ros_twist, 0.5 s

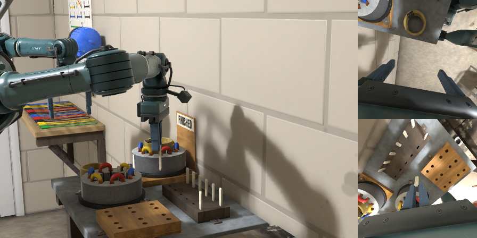R 475 -179 1024, 1 0 -100, -59 -81 0, 9. L 348 269 1047, 2 1 -100, -100 0 -2, 110. Base. Camera -1 -1438 1367, 39 90 -20, 92 -40 -2

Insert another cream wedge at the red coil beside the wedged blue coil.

right_twist: {linear: {x: -0.080, y: 0.108, z: -0.010}, angular: {x: -0.01, y: 0.00, z: -0.67}}
right_gripper: {position: 0.000}
left_twist: {linear: {x: 0.000, y: 0.000, z: 0.000}, angular: {x: 0.00, y: 0.00, z: 0.00}}
left_gripper: {position: 0.110}
cmd_vel: {linear: {x: 0.000, y: 0.000}, angular: {z: 0.000}}
